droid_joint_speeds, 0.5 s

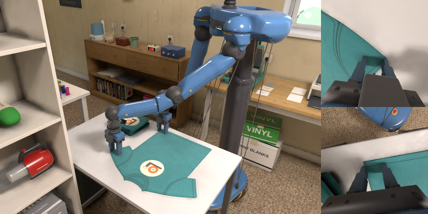R joints -46 21 86 0 -107 4, 409 133 14, 0 1 -100, -68 74 1, 38. L joints 6 49 37 0 -86 36, 690 280 14, 1 0 -100, 68 -74 0, 42. Torso joints 637. Base. Camera 673 1328 823, -18 -86 -47, -98 19 2

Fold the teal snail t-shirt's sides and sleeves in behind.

[0.00, -0.01, 0.05, 0.00, -0.03, 0.00, 0.60, 0.00, -0.04, 0.12, 0.00, -0.08, 0.00, 0.56, 0.001, 0.000, 0.000, 0.000]
